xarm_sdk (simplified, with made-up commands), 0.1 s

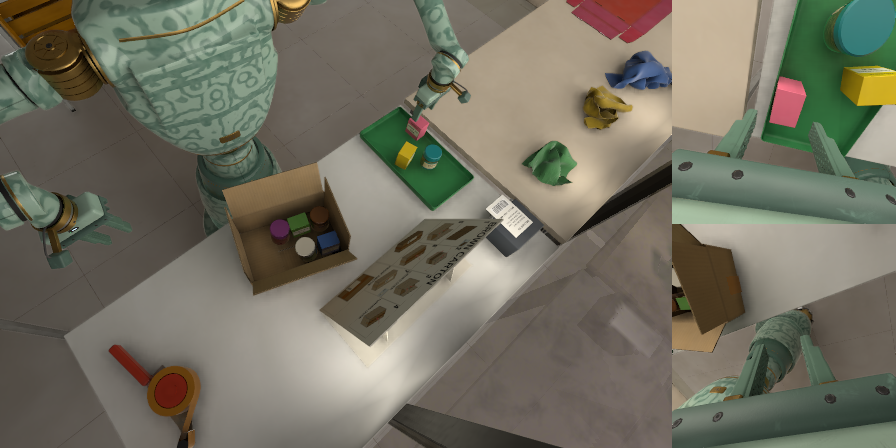R 358 -317 1042, 1 26 -97, -1 -97 -26, 40. L 305 568 871, -8 -2 -100, 21 -98 0, 63. Base. Camera 811 -87 1765, -32 23 -92, 50 86 5
right.set_servo_cartesian([357.6, -316.9, 1041.8, -164.9, -0.1, -0.7])
right.set_gripper_position(308)
left.set_servo_cartesian([304.6, 567.7, 871.2, 179.9, 4.6, 12.0])
left.set_gripper_position(486)
base.move(0.0, 0.0, 0.0)

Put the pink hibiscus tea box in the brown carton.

right.set_servo_cartesian([357.6, -317.0, 1041.8, -164.9, -0.1, -0.7])
left.set_servo_cartesian([304.9, 567.4, 844.8, 179.8, 4.6, 11.3])
left.set_gripper_position(474)
